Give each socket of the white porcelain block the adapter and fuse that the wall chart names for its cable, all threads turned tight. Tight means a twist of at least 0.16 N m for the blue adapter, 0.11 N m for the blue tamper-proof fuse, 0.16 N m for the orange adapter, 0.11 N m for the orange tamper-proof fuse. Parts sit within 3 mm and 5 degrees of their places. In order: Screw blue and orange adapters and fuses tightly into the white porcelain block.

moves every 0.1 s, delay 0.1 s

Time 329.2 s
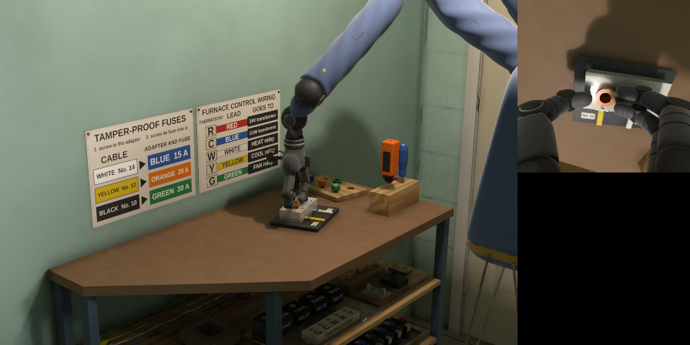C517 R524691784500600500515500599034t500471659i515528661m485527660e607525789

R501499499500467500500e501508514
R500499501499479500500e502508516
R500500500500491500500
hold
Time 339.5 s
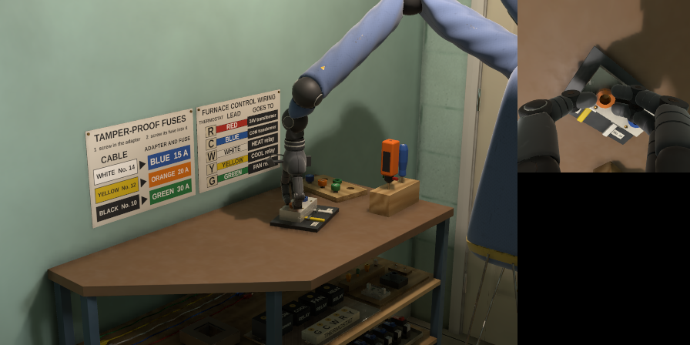C517 R524692784499600500499500600021t500478658i515520660m485523660e611543818

R501500498499553500500
R501500498499552500500
R501500497500552500500e499523514
R501500497500552499500
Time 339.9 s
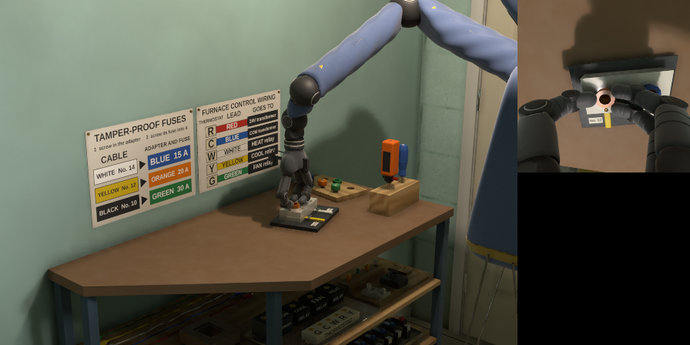C517 R524692785499600500576501565021t500478658i515520660m485522661e612552826

R501500497500552500500
R501501497500553500500
R501501497500550500500e499521510
R500500497500545500500
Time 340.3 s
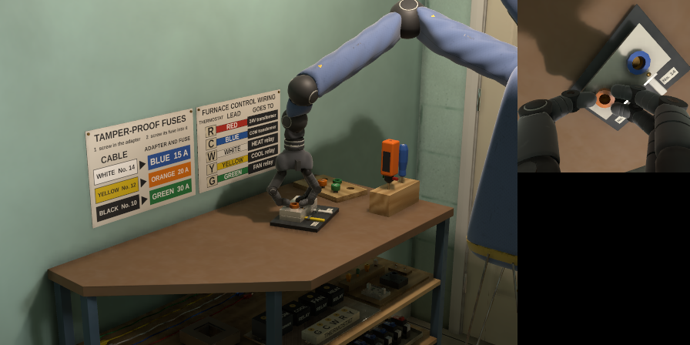C517 R524692785499600500600501494021t500478658i515519660m485522661e613561832

R500500497500543500500e498513504
R500501497500546500500e498513504
R500500497500550500500
R500500497500551500500
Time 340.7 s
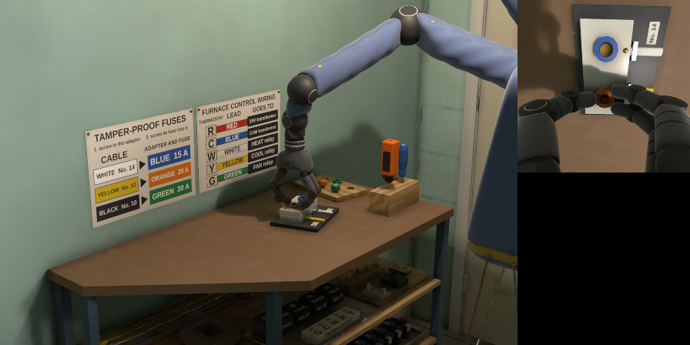C517 R524692786499600501574501433021t500478658i515519660m485522661e614566835

R499500497499551500500e499520507
R499500497499550500500
R499500497500550500500
R499500498500550500500
